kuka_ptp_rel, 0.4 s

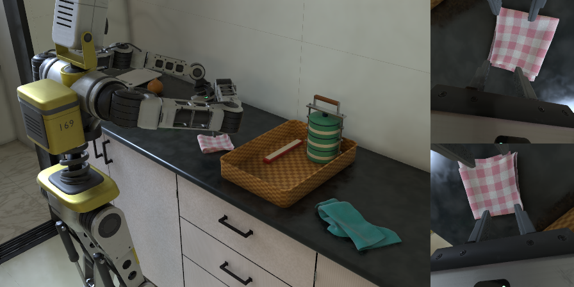R joints 72 27 -83 78 76 -72 -6, 535 -89 73, 13 20 -97, 83 -55 0, 44. L joints 84 7 -105 50 109 -56 -88, 584 -5 74, 10 -35 -93, -80 53 -28, 45. Torso joints 479. Base. Camera -648 -1290 962, 60 63 -48, 71 -70 -2

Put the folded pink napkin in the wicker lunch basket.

R: PTP_REL {A1 0.22, A2 0.92, A3 -1.73, A4 12.18, A5 -3.00, A6 -1.41, A7 11.82}
R: GRIP(45.0)
L: PTP_REL {A1 2.32, A2 2.18, A3 -0.86, A4 4.36, A5 2.29, A6 -13.38, A7 4.78}
L: GRIP(46.1)
